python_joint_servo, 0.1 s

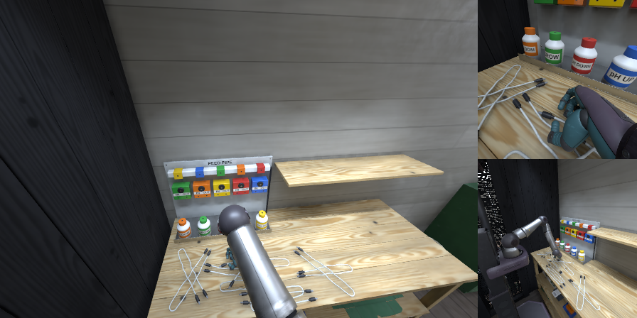R joints -19 75 -22 100 -49 -58 71, 530 137 29, -11 52 -85, 98 21 0, 13, tips 17 27 107, 17 67 108, 6 44 74, -10 40 66, -22 39 60. Torso joints 835. Base. Camera 34 143 929, 87 -11 -47, -13 -99 0
arm.servo_j([-0.331, 1.310, -0.392, 1.751, -0.850, -1.008, 1.243])
arm.gripper.move(0.013)
arm.move_thumb(0.017, 0.027, 0.107)
arm.move_index(0.017, 0.067, 0.108)
arm.move_middle(0.006, 0.044, 0.074)
arm.move_ring(-0.010, 0.040, 0.066)
arm.move_little(-0.022, 0.039, 0.060)
torso.move(0.835)
base.move(0.000, 0.000, 0.000)

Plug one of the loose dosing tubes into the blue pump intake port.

arm.servo_j([-0.344, 1.313, -0.390, 1.749, -0.830, -0.990, 1.235])
arm.gripper.move(0.014)
arm.move_thumb(0.017, 0.026, 0.106)
arm.move_index(0.018, 0.067, 0.107)
arm.move_little(-0.021, 0.039, 0.061)
